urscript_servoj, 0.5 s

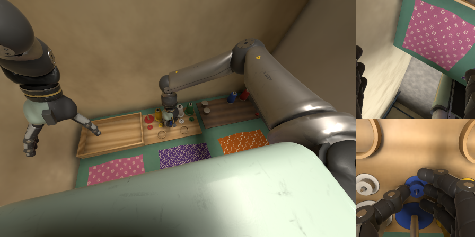R joints 87 14 -116 94 -64 -5 72, 476 -46 830, 0 1 -100, -14 99 0, 15, tips 0 -16 144, 23 12 145, 0 17 147, -23 11 145. L joints 152 33 -138 135 -76 47 -88, 314 289 1148, -31 29 -91, 25 -89 -37, 126, tips 0 76 145, 23 -74 147, 0 -74 147, -23 -74 147. Torso joints 779. Base. Head -12 60. Camera 118 -13 1491, 49 -10 -87, -21 -98 0
servoj([1.5246, 0.2463, -2.0187, 1.6457, -1.1092, -0.0832, 1.2551]) # right
rq_move(224) # right
set_thumb([0.000, -0.016, 0.144]) # right
set_index([0.023, 0.012, 0.145]) # right
set_middle([0.000, 0.017, 0.147]) # right
set_ring([-0.023, 0.011, 0.145]) # right
servoj([2.6597, 0.5746, -2.4036, 2.3482, -1.3350, 0.8212, -1.5292]) # left
rq_move(0) # left
set_thumb([0.000, 0.076, 0.145]) # left
set_index([0.023, -0.074, 0.147]) # left
set_middle([0.000, -0.074, 0.147]) # left
set_ring([-0.023, -0.074, 0.147]) # left
set_torso([0.779])
set_base([0.000, 0.000, 0.0000])
set_head([-0.2090, 1.0457])

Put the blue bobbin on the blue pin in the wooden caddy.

servoj([1.5240, 0.2472, -2.0193, 1.6470, -1.1089, -0.0845, 1.2553]) # right
rq_move(217) # right
set_thumb([0.000, -0.017, 0.144]) # right
set_index([0.023, 0.014, 0.145]) # right
set_middle([0.000, 0.018, 0.147]) # right
set_ring([-0.023, 0.013, 0.145]) # right
